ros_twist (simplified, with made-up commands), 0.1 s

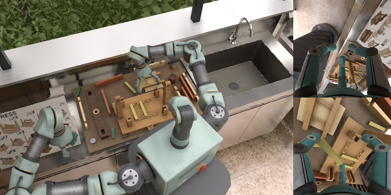R 515 -212 141, -16 -16 -97, -95 28 11, 118, tips 0 -70 147, 54 31 148, -60 35 147. L 333 342 306, 0 0 -100, 78 62 0, 36, tips 0 27 147, 22 -13 147, -22 -13 146. Base. Camera -245 350 1352, 46 -34 -82, -59 -81 0

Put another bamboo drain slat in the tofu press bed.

right_twist: {linear: {x: -0.127, y: 0.124, z: -0.051}, angular: {x: -0.01, y: 0.01, z: 0.73}}
right_gripper: {position: 0.103}
right_thumb: {thumb_x: 0.000, thumb_y: 0.000, thumb_z: 0.000}
right_index: {index_x: 0.000, index_y: 0.000, index_z: 0.000}
right_middle: {middle_x: 0.000, middle_y: 0.000, middle_z: 0.000}
left_twist: {linear: {x: 0.000, y: 0.000, z: 0.000}, angular: {x: 0.00, y: 0.00, z: 0.00}}
left_gripper: {position: 0.036}
left_thumb: {thumb_x: 0.000, thumb_y: 0.000, thumb_z: 0.000}
left_index: {index_x: 0.000, index_y: 0.000, index_z: 0.000}
left_middle: {middle_x: 0.000, middle_y: 0.000, middle_z: 0.000}
cmd_vel: {linear: {x: 0.000, y: 0.000}, angular: {z: 0.00}}
